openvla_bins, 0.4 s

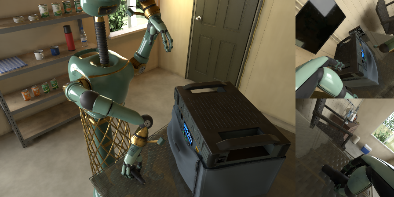R -49 283 786, 12 88 46, -72 39 -57, 25, tips 13 20 104, 17 58 105, 3 58 105. L 45 -211 835, 0 82 57, -69 -41 60, 81, tips 13 10 103, 18 -89 104, 3 -89 105. Camera 699, 0 -82 -57

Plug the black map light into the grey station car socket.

131 92 115 126 102 106 34 128 128 128 128 128 128 128 128 128 128 128 128 128 128 128 255 128 128 128 128 128 128 128 128 128
